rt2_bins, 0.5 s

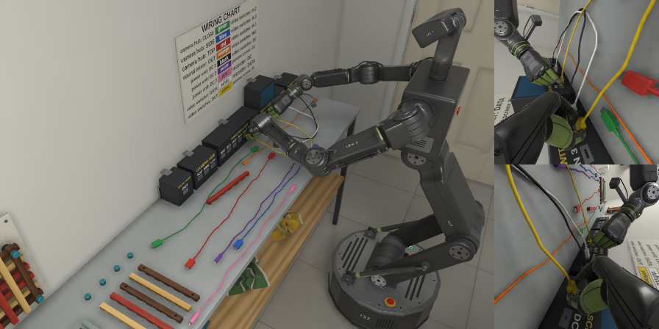R 677 -23 893, 68 1 -73, -5 100 -3, 7, tips 17 32 124, 16 62 126, 7 45 62, -10 43 56, -22 42 51. L 673 158 892, 68 1 -74, 5 100 5, 7, tips 14 -31 125, 15 -62 125, 7 -45 62, -10 -43 56, -22 -41 51. Base. Camera -96 1438 1911, 41 -67 -62, -86 -52 -1

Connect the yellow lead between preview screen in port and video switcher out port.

0 130 128 127 128 128 128 255 128 137 123 130 118 122 128 128 128 128 128 128 128 128 128 130 128 128 128 128 128 255 130 117 122 131 137 123 128 128 128 128 128 128 128 128 128 128 128 128
